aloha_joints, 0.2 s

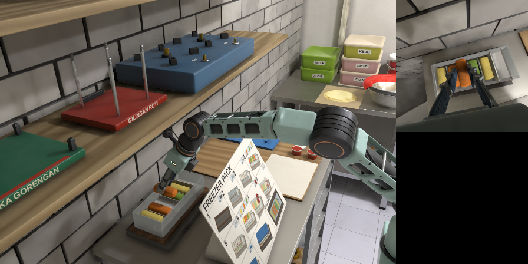R joints -38 44 -45 72 33 46 -7, 741 130 155, 50 -1 -87, 0 -100 2, 30. Torso joints 340. Base. Camera 169 881 825, 45 -77 -46, -87 -48 -5
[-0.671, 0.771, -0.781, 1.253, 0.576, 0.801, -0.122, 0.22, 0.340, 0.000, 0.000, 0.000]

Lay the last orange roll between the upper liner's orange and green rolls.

[-0.666, 0.792, -0.773, 1.252, 0.581, 0.793, -0.112, 0.00, 0.340, 0.000, 0.000, 0.000]
